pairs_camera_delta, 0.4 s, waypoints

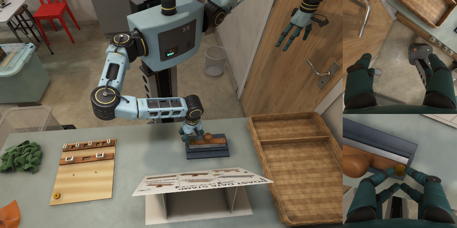R 90 104 902, 5 60 80, -93 31 -18, 20, tips 18 -18 131, 19 18 131, -19 8 127, -19 -7 127. L 530 -322 862, 4 60 80, -84 46 -30, 112, tips 19 66 131, 19 -66 131, -19 -66 131, -19 66 131. Base. Camera 863, -5 -60 -80

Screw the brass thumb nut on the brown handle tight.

R: position x=+3 y=-2 z=+1 rotation rx=+0.2 ry=+6.7 rz=+8.8 grip=+9 thumb thumb_x=+0 thumb_y=-5 thumb_z=+0 index index_x=+0 index_y=+5 index_z=+0 middle middle_x=+0 middle_y=+5 middle_z=+1 ring ring_x=+0 ring_y=-5 ring_z=+1 | L: position x=+0 y=+0 z=+0 rotation rx=-0.1 ry=+0.0 rz=+0.0 | base forward=+0 left=+0 turn_left=+0.0
